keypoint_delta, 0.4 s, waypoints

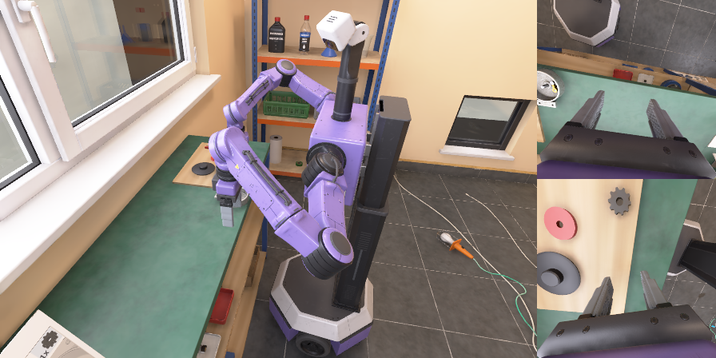R -115 652 1076, 0 100 -1, 99 1 13, 49. L -88 557 647, 0 100 0, -17 0 -99, 74. Base. Camera 1528, 1 57 82, 100 -2 0

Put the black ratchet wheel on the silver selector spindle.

R497501618502500500501499504 L500500500500500500500500500 B500500500
